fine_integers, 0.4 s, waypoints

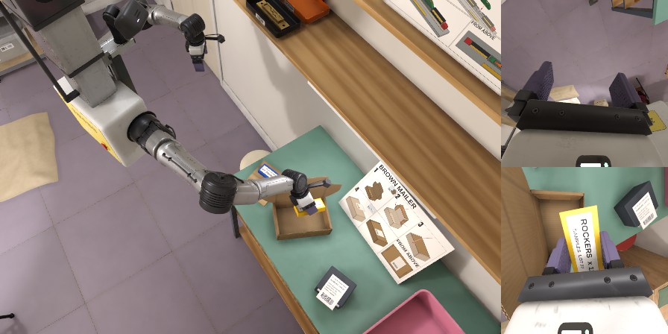R 292 -763 258, 16 -44 -88, -50 -81 31, 48. L 445 -32 416, 1 -7 -100, -77 -63 3, 94. Base. Camera -250 -980 1594, 34 33 -88, 67 -74 -2
29154,-76254,25831,26331,-6584,3717,4789,44508,-3230,41589,27910,-13202,618,9400,0,0,0

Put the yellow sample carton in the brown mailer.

31104,-74753,10251,27473,-10322,5977,3600,44537,-3216,41569,27914,-13205,619,9400,-9,-17,-5
